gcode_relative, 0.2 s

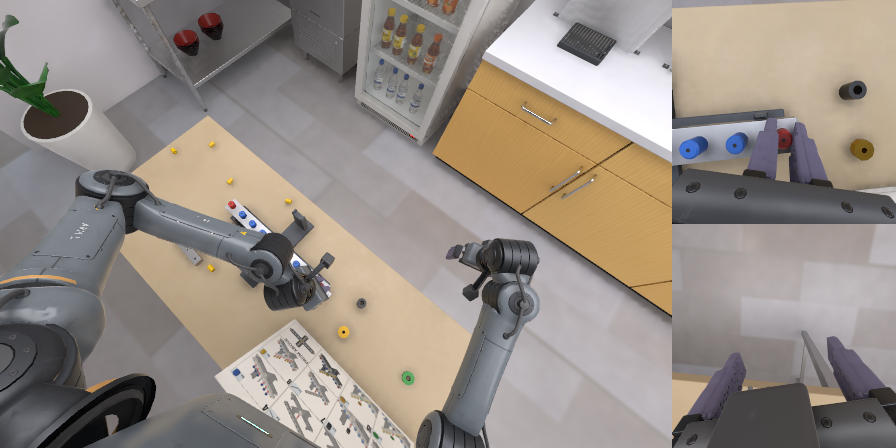R 520 -215 963, 21 0 -98, 0 -100 0, 94. L 299 111 928, 30 -18 -94, -51 -86 0, 18. Base. Head 26 69. Camera 210 25 1686, 33 16 -93, 44 -90 0

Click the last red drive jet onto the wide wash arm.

T2 G91 G1 X1.2 Y-0.3 Z3.6 A-0.1 B0.2 C0.0 S30.8
